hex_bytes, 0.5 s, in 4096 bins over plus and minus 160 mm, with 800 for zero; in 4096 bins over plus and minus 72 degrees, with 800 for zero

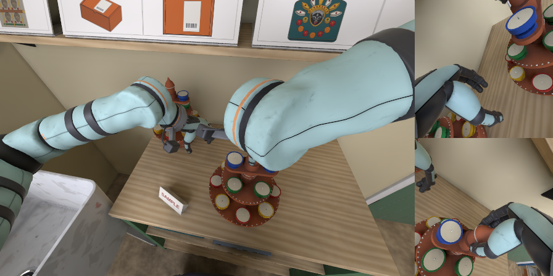R 100 281 205, 0 100 0, 51 0 86, 24, tips 12 21 105, 18 59 106, 3 57 105. L -27 346 289, 0 100 0, -80 0 -60, 49, tips 13 -8 104, 18 -70 105, 4 -70 105. Base. Camera 1289, -1 74 67, 100 1 0

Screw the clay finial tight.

80180480780580A2569998007D17FF8008358027FF8348048037FB800800800800639800800800800800800800800800800800800
